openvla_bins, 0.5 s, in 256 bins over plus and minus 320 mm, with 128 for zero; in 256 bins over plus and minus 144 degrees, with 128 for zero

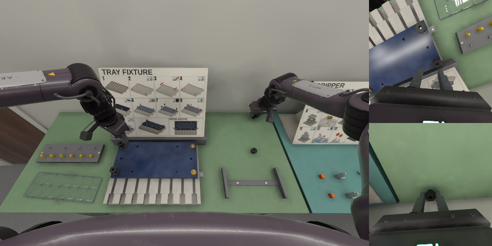R 382 -40 827, 1 37 93, -100 0 1, 27. L -258 60 614, 0 59 81, -87 -40 30, 38. Base. Head 0 54. Camera 670, 0 -58 -81

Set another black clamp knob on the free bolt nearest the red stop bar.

127 116 110 128 126 127 0 128 128 128 128 128 128 87 128 128 128 128 128
